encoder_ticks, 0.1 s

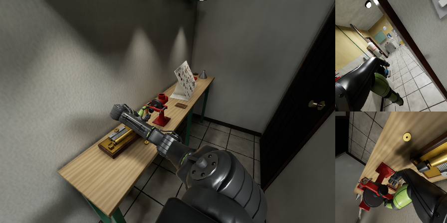R joints 43 34 -17 67 -16 -98 -102, 510 -600 156, 0 -100 0, 0 0 -100, 48, tips 15 14 124, 24 78 125, 6 77 125, -10 40 66, -21 39 60. L joints 46 60 -16 119 46 -77 34, 533 334 342, 46 1 -89, -89 -1 -46, 72, tips 15 13 123, 15 -106 124, 6 -43 74, -10 -40 66, -22 -39 59. Torso joints 425. Base. Head -60 34. Camera 68 -76 613, 41 -72 -56, -87 -50 0
2534,2438,1860,2814,1861,928,889,48,15,14,124,24,78,125,6,77,125,-10,40,66,-21,39,60,2575,2736,1864,3407,2573,1173,2440,72,15,13,123,15,-106,124,6,-43,74,-10,-40,66,-22,-39,59,425,0,0,2048,1365,2435

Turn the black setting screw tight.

2496,2450,1870,2856,1870,918,895,49,15,14,124,24,79,125,6,79,125,-10,40,65,-21,39,60,2576,2736,1864,3406,2573,1173,2439,72,15,13,123,15,-107,123,6,-44,73,-10,-40,66,-21,-39,60,425,0,0,2048,1365,2436
